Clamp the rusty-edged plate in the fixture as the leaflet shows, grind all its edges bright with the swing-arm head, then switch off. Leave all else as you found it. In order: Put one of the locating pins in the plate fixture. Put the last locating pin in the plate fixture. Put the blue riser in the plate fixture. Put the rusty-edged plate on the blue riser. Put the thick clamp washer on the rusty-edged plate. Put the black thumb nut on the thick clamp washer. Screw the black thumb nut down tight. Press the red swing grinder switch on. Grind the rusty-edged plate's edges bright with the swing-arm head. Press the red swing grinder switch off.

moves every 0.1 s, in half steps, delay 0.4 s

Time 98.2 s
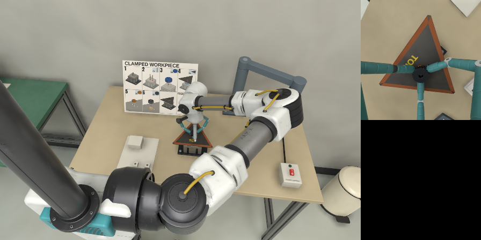C548 R513729424500600500509500600028t500480667i518510667m482510667e568616363

R500498500500644500500
R500496500500642500500e505506496
R498496499500608500500
R498496499500564500500
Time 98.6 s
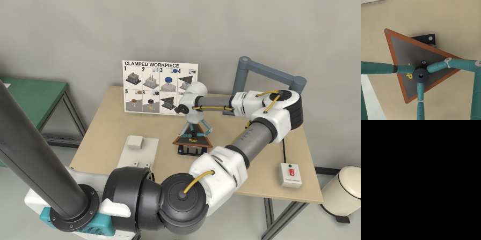C548 R513729424500600500578500562028t500480667i518510667m481510667e569617362

hold
hold
R499496497500502500500
hold
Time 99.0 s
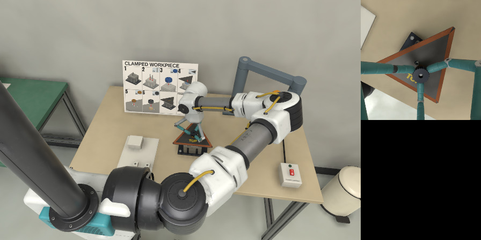C548 R513729425500600500599500490028t500480666i518510667m481510667e569618362

hold
Rt500504499i495498498m505497498
Rt500501500i499500500m501499500
Rt500499500i501500500m499500500
Rt500499499i501501500m499501500
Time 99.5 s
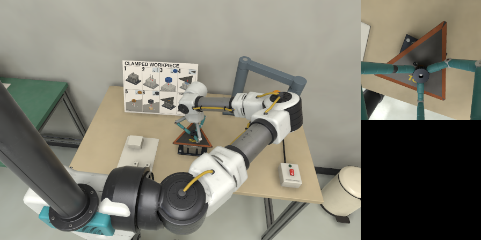C548 R513729425500600500598500478029t500479667i518510667m481510668e569619362

Rt500498499i502501499m499501499
Rt500498499i502502499m498502499
Rt500497500i502502500
Rt500498500m498501500
R496498498500482500500i501501500
R496498498500438500500i501500500
R496498498500392500500t500500501i501500500
R498498499500362500500
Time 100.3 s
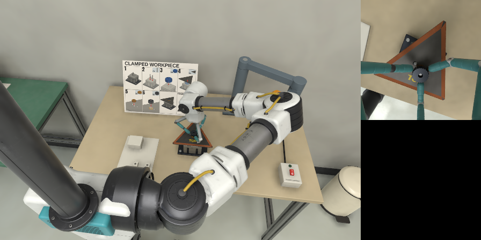C548 R513729424500600500598500478037t500475666i521512667m478512667e569619362

R498498499500350500500
R499498497500346500500
R497498496500344500500
R497498496500344500500
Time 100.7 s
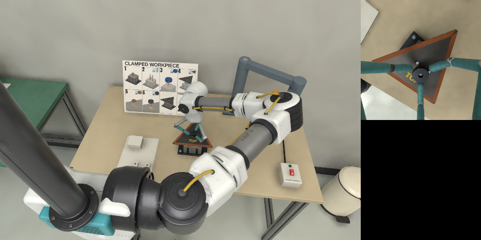C548 R513729425500600500599500515038t500474667i522513667m477512667e569619362

R496498498500344500500
R498498499500344500500
R498496499500344500500
R498496499500344500500
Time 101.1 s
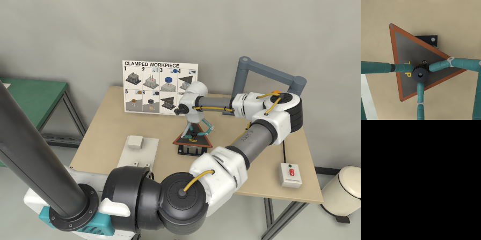C548 R513729424500600500553500585038t500474667i522513667m477512667e569619362

R496496498500346500500
R496498498500346500500
R496498498500346500500
R498498499502344501500
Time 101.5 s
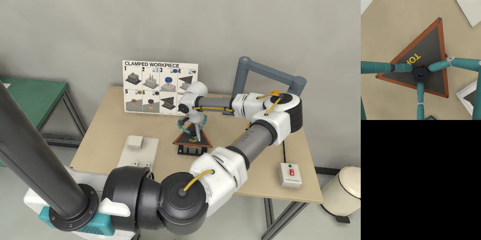C548 R513729424500600500469500595038t500474667i522513667m477512667e569620362

R498498499502344501500
R498498499500344500500
R496496498501344498500
R496496498501344498500
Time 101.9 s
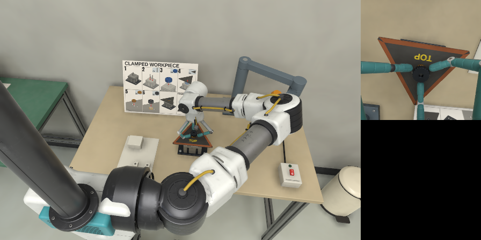C548 R513729424500600499407500538038t500474667i522513667m477512667e569620362

R497496496500344500500
R499498497500344500500
R499498497500346500500
R498498499500346500500
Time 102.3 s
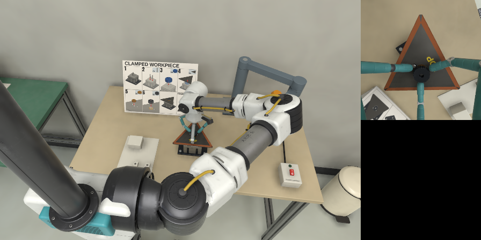C548 R513729425500600500412500453038t500474667i522513667m477512667e569620362

R496498498500344500500
R496498498500344500500
R496498498500362500500
R498498499500408500500
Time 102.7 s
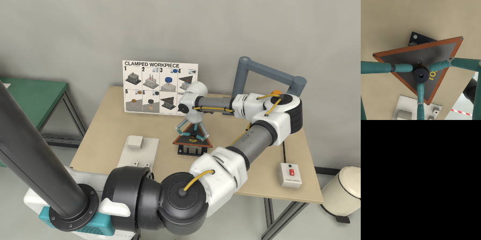C548 R513729425500600500479500402038t500474667i522513667m477512667e569620362

hold
R499498497500484500500
hold
R497496496
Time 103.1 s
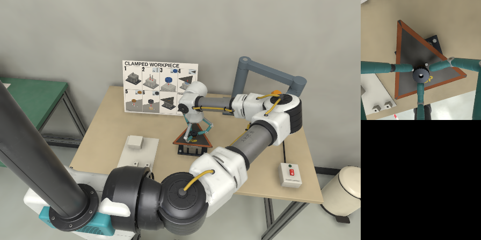C548 R513729425500600500552500414038t500474667i522513667m477512667e569620362

Rt500502500i499499500m501500500
Rt500505500i496498500m504498500
Rt500505500
Rt500505500i496498500m504498500
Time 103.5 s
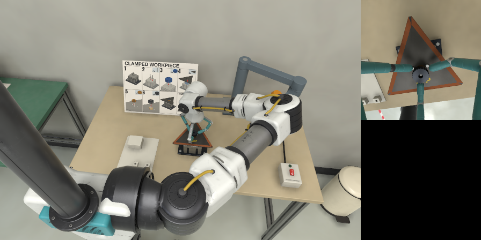C548 R513729425500600500568500427038t500474667i522513667m477512667e569620362

Rt500499500i500500501m500501500
Rt500503498i497498498m503498498
Rt500506497i494496497m506496497
Rt500509496i491495495m509495496
R498498499500502500500
R498498499500536500500t500507496
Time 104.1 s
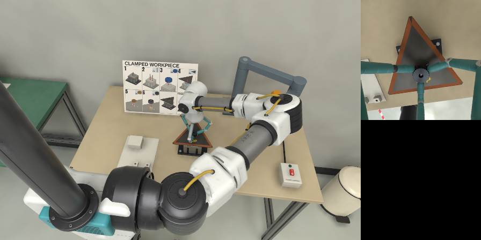C548 R513729424500600500568500427031t500479668i519511668m480511668e569620362

R499498497500580500500
R499498497502618501500m508495496e505512494
R497498496501636498500
R497498496501642498500
R496498498500644500500e505508494
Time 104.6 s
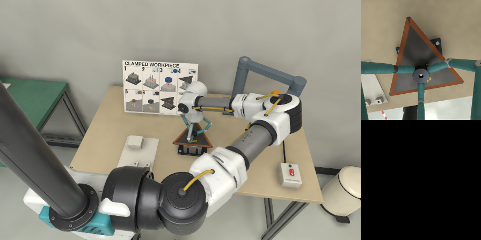C548 R513729425500600499561500421028t500480667i518510667m482511667e569620362

R496498498500646500500
R496496498500646500500
R496496498500646500500e502512496
R496498498501644498500
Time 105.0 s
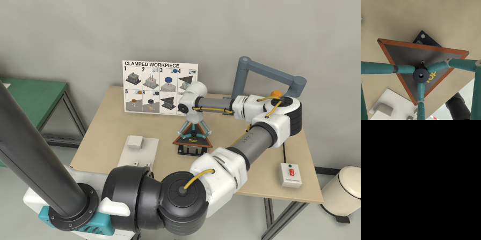C548 R513729425500600500491500400028t500480667i518510667m482511666e570622361

R496498498501644498500
R496498498501644498500e501510498
R496498498500646500500
R496496498500646500500
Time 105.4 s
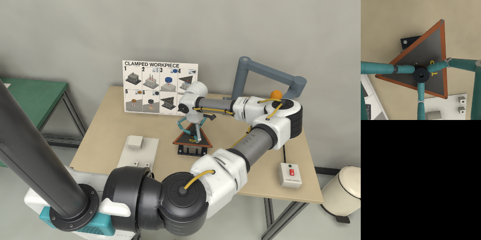C548 R513729424499600500421499438028t500480667i518510667m482511666e570624360

R496496498500646500500e505508494
R496498498500644500500
R496498498500644500500t500506497i491497496m507494497
R496498498500644500500
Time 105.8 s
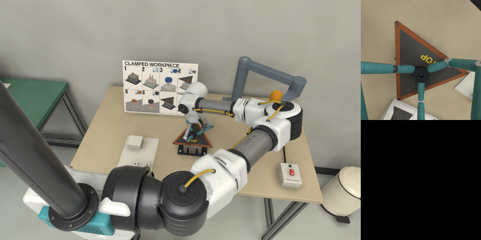C548 R513730424500600500401500515028t500480667i518510667m482511666e571625360

R496498498500646500500e503514495
R496498498500646500500
R496498498498646499500e502506496
R496498498498644499500
